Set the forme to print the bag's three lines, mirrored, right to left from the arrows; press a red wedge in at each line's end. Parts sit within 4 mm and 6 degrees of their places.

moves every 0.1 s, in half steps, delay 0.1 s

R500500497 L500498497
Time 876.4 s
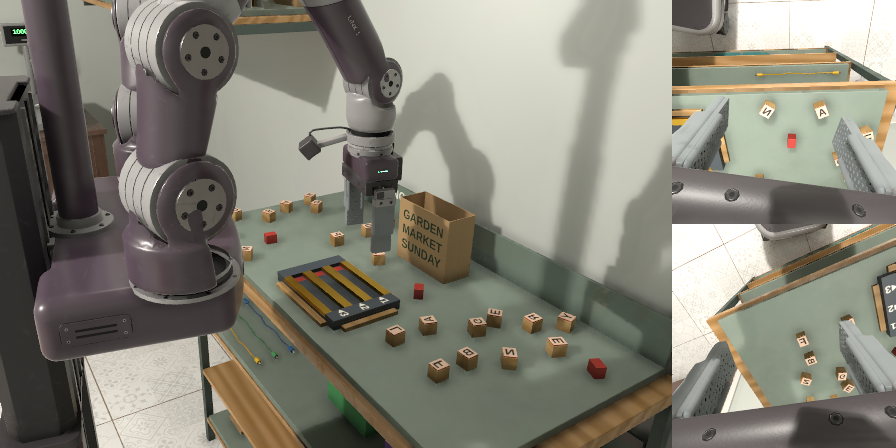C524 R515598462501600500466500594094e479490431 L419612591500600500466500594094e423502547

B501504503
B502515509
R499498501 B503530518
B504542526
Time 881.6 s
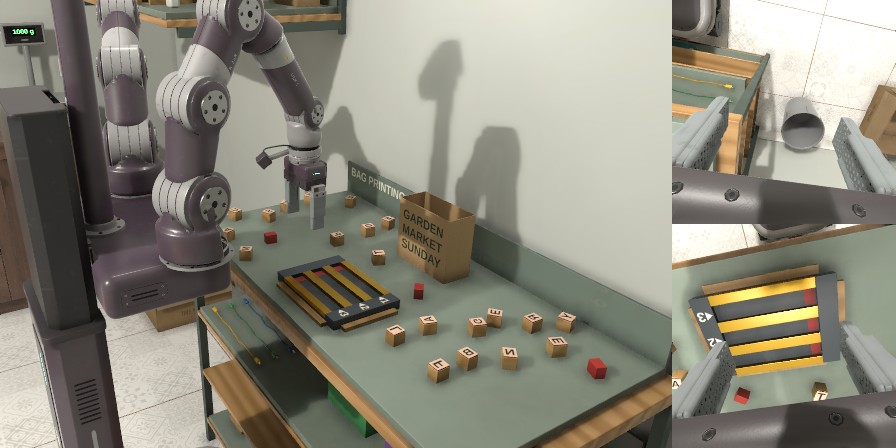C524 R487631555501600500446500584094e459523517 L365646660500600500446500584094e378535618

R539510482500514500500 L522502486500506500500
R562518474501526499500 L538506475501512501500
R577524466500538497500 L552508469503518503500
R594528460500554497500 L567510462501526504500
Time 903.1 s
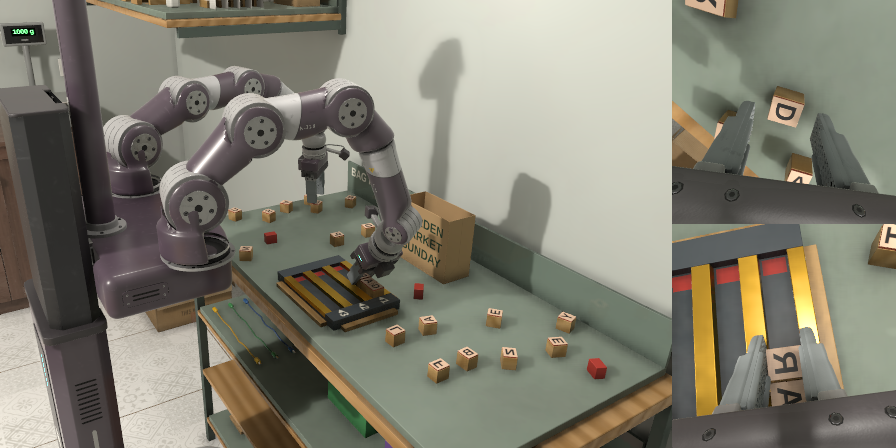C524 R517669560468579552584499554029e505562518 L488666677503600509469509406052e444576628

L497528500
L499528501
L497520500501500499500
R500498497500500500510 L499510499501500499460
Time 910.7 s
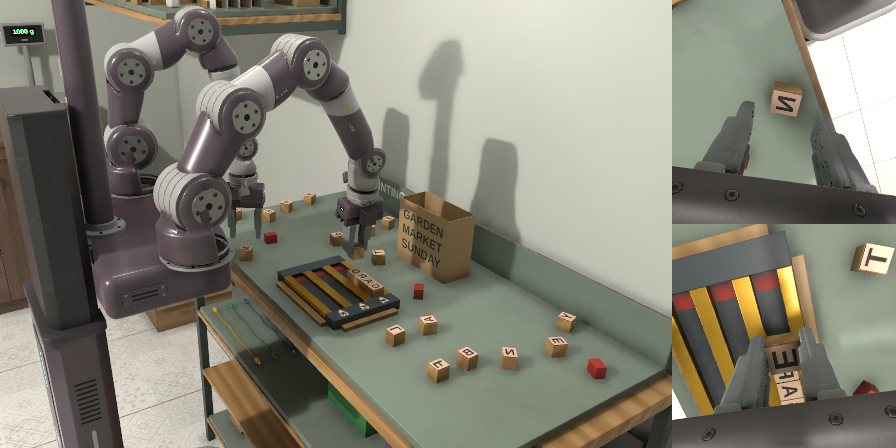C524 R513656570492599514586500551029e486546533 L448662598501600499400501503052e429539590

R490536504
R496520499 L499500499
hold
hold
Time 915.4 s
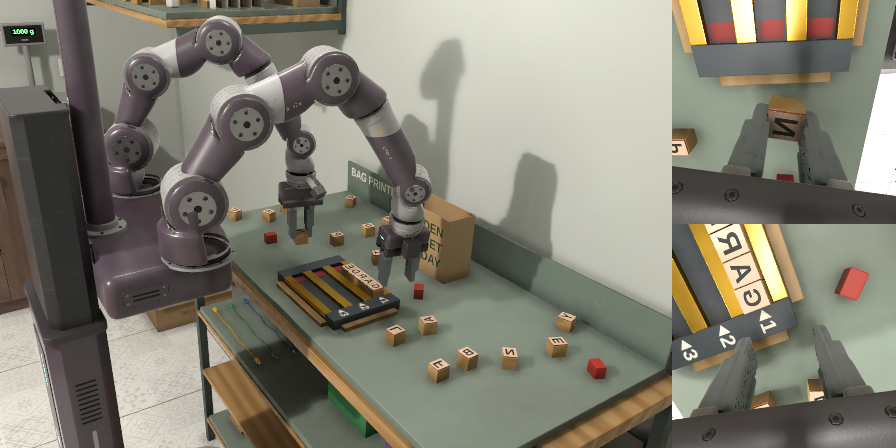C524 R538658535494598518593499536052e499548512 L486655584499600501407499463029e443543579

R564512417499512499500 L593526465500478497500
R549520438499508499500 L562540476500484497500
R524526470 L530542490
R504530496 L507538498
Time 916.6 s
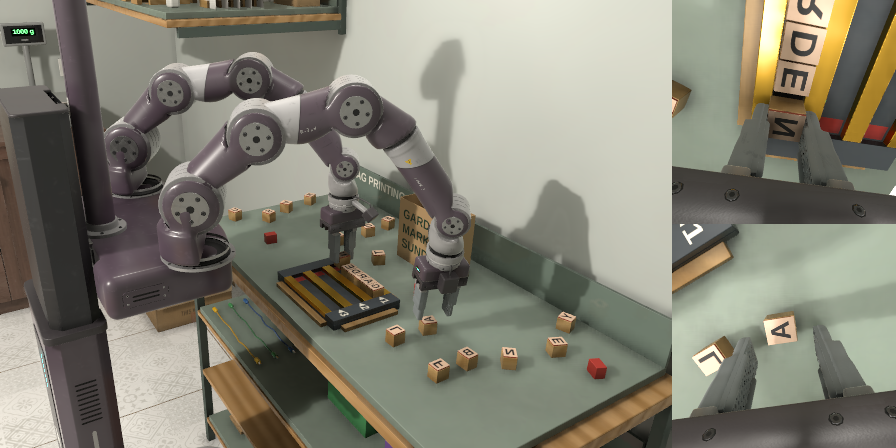C524 R553665516495598517596500527052e508557501 L507665576499600501415500447029e458560575

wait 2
R497496500
hold
L499500499499500499500
L500502494496500496500
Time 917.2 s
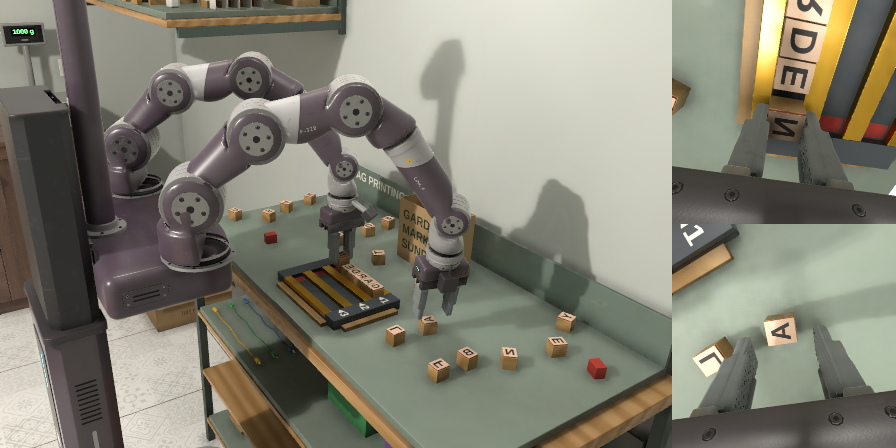C524 R553665516495598517596500527052e508557501 L507665576499600500415500447029e457559575

L501504493
L500508494
L499512496
L500512497
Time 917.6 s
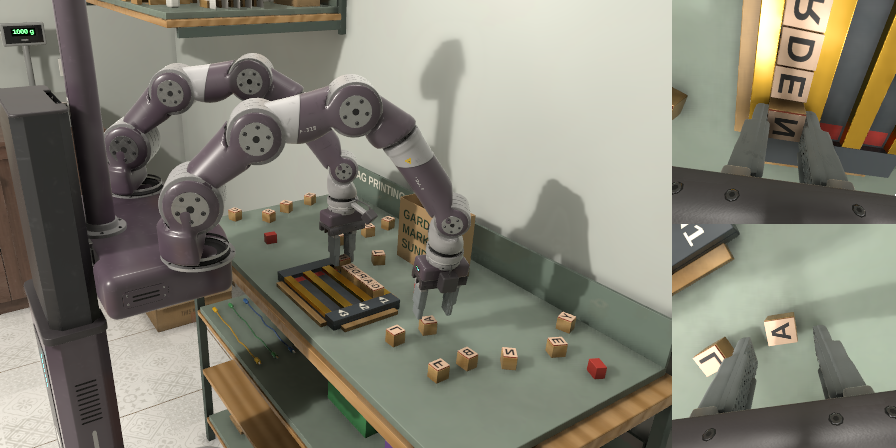C524 R553665516495598517596500527052e508557501 L507667575501600499415500447029e458560575

L500512497
L501510496
hold
L499500499
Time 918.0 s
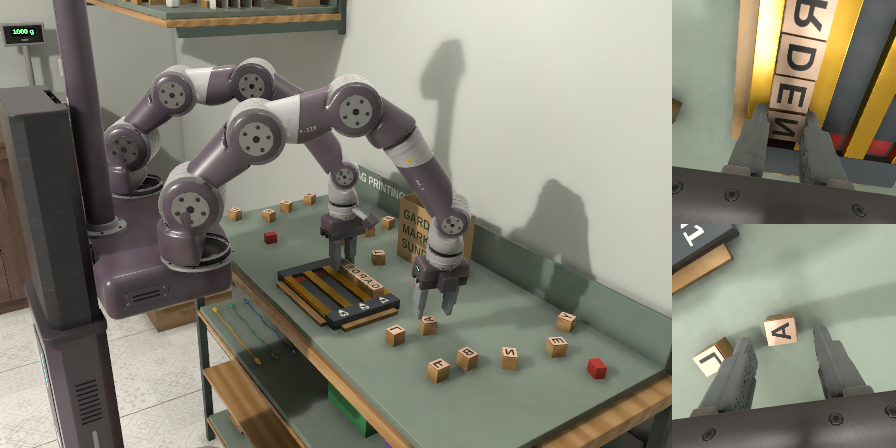C524 R553665516495598517596500527052e508557501 L508669574501600499415500447029e459563574

L499502499499500499510
L499502499499500499507
hold
hold
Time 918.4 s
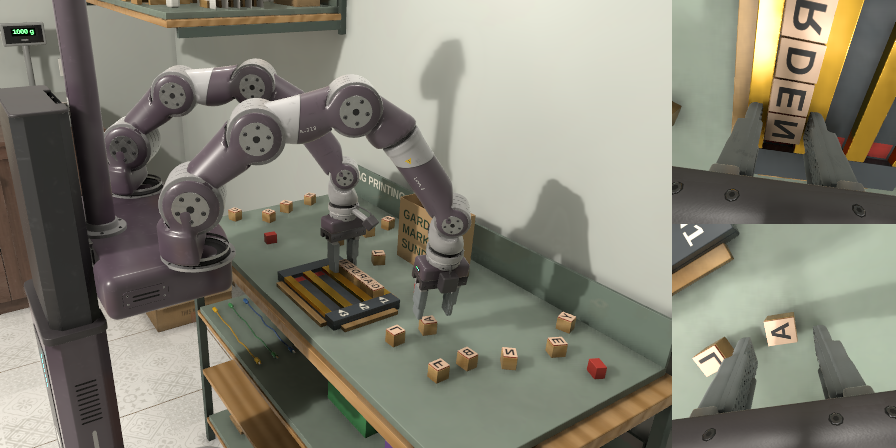C524 R553665516495598517596500527052e508557501 L508670574501600498415500447036e459563574

L496488501
L496472501
L500458511500498497500
L506450528500496494500
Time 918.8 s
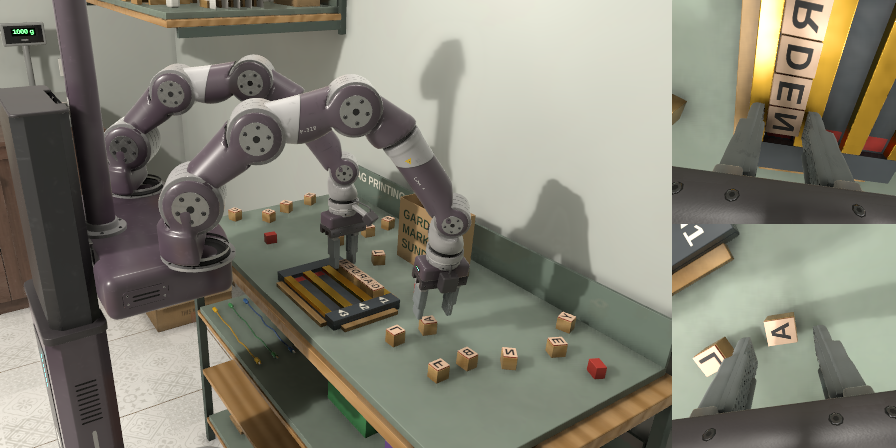C524 R553665516495598517596500527052e508557501 L508666574502600498415501447036e458561574

L516454558497492492500
L524470593494486486500
L532486617494482480516
L534492625493480476500
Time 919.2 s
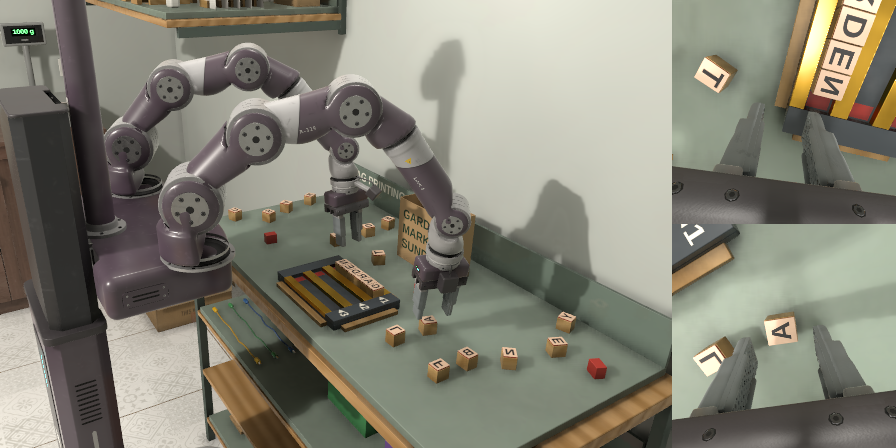C524 R553665516495598517596500527052e508557501 L513658589510599496420506440036e455556582

L534492623491480475500
L534492623491478472500
L536494624490478473500
L536496624487478473500
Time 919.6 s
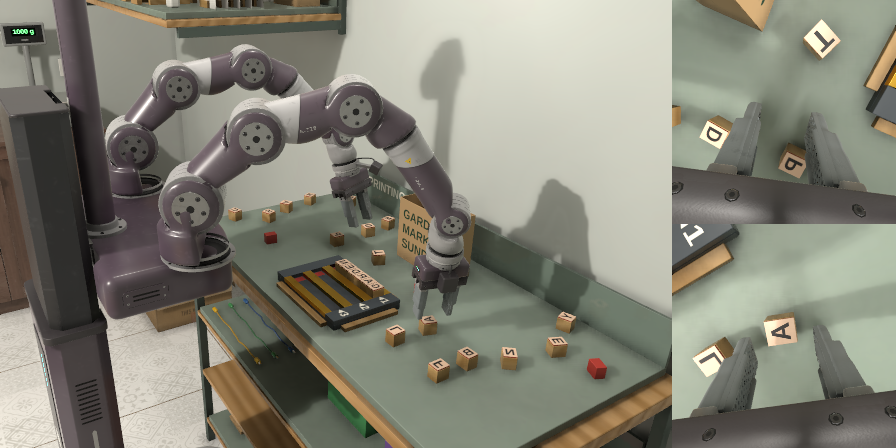C524 R553665516495598517596500527052e508557501 L521657615530595492432515428051e453559597

L537496625488480475500
L536496624490482476500
L536504607491486480500
L534516580493490485500
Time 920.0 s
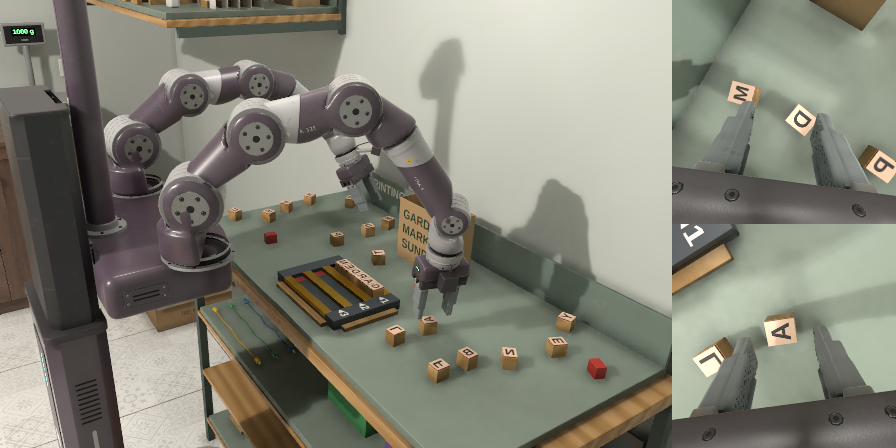C524 R553665516495598517596500527052e508557501 L529657642546588489446518418052e452570613

L530524546496494490500
L523528517
L516524498
hold
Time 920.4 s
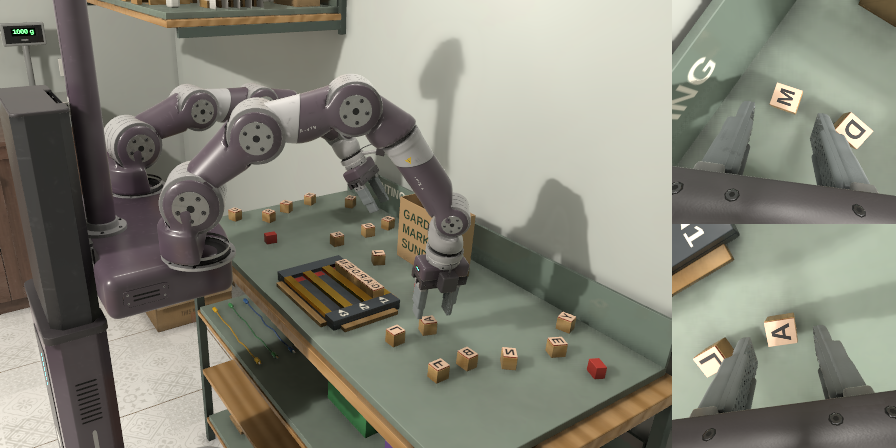C524 R553665517495598517596500527052e508557501 L535662651551585487450518415052e453584620

hold
hold
hold
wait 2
L497500497
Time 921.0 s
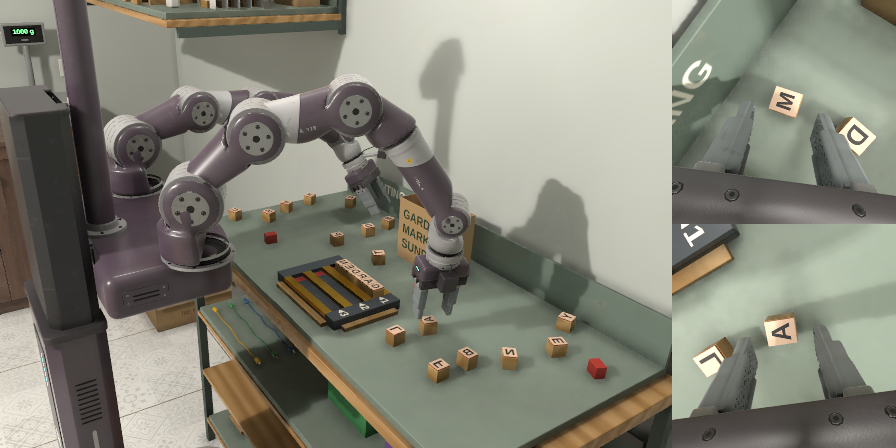C524 R553665516495598517596500527052e508557501 L535663650551585488450518415052e454586620

hold
hold
hold
L503510497
L511524494
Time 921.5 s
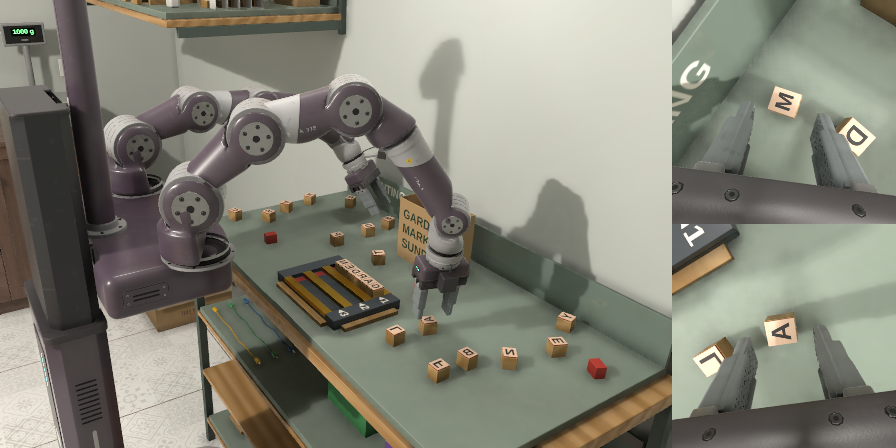C524 R553665516495598517596500527052e508557501 L535663650551585488450518416052e454586620

L517532494
L517532494
L513522496
R497498500 L506512497500498500460
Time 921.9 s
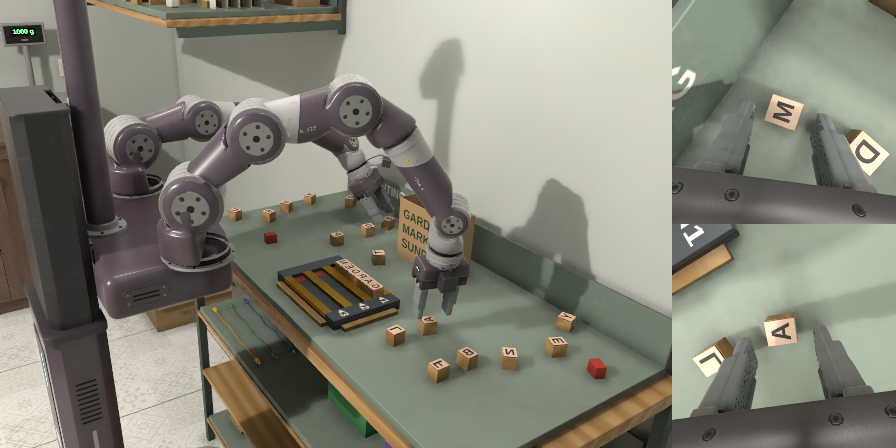C524 R553665516495598517596500527052e508557501 L539669649551585488450518416052e456595619

L499502499500498500460
L496498499501500499460
L494504497500500500471
hold
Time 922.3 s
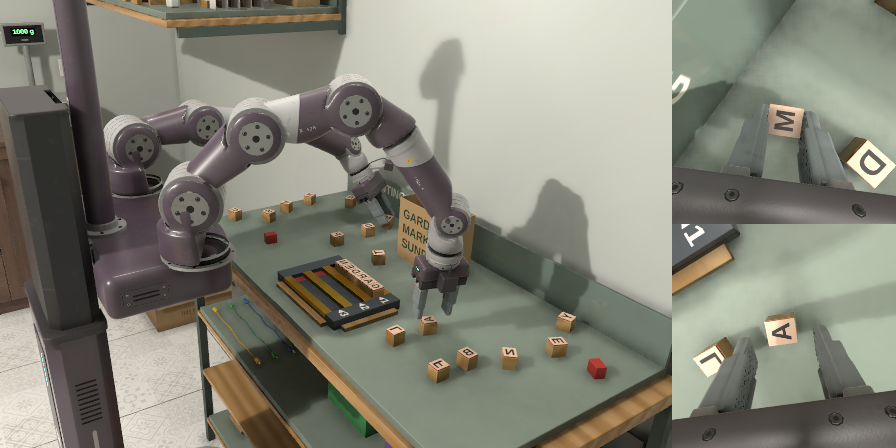C524 R553665516495598517596500527052e508557501 L540671649551585488450518415029e457597619

hold
L496500499
L489486500
L477466503500502500500
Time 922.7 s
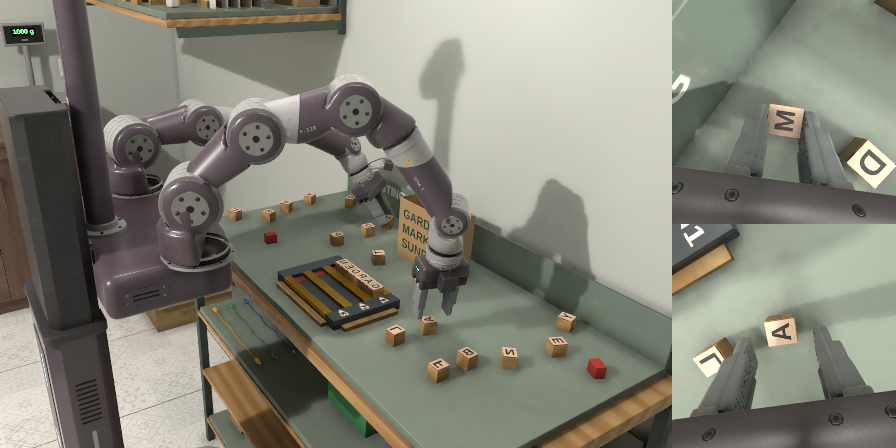C524 R553665516495598517596500527052e508557501 L540671649551585488450518415029e457597619

L469436503500504500500
L462420494499506501500
L461430448497508506500
L462450402496512507500
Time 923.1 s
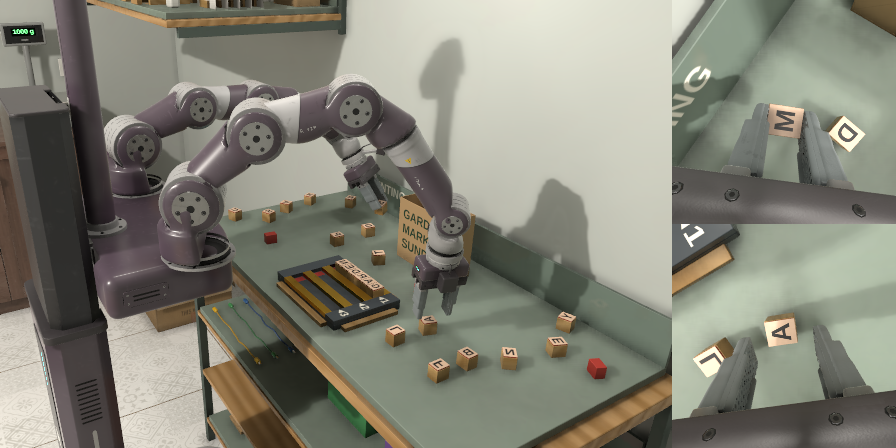C524 R553665517495598517596500527052e508557501 L533658648551585487448518416029e454582619

L466470375496514507500
L470482365496516507500
L471490363496518507500
L472494365493520507500
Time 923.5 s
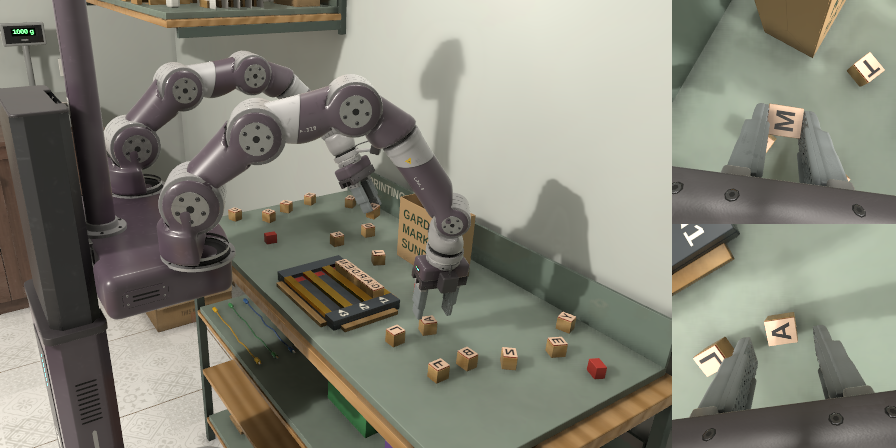C524 R553665516495598517596500527052e508557501 L527652621545587480439514422029e451564608

L472496365492520506500
L474498363492520506500
L472498362493520504500
L472500362493520504500
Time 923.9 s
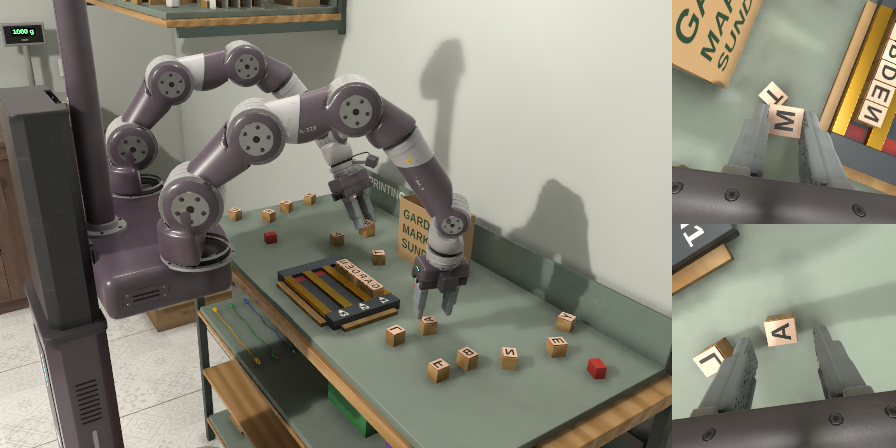C524 R553665516495598517596500527052e508557501 L522652592538588471428508431029e450556595

L474500363493520504500
L474500363493518504500
L475502365493516504500
L475506370493514502500
